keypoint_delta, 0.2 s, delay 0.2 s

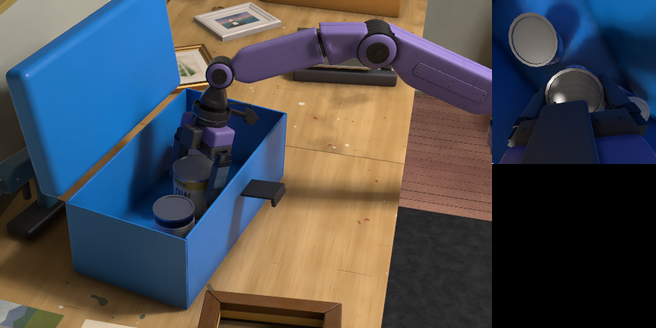R -73 895 1223, -21 96 -19, -67 0 74, 94. Camera 1864, 1 57 82, 100 -2 0

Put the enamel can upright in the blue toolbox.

R504462504
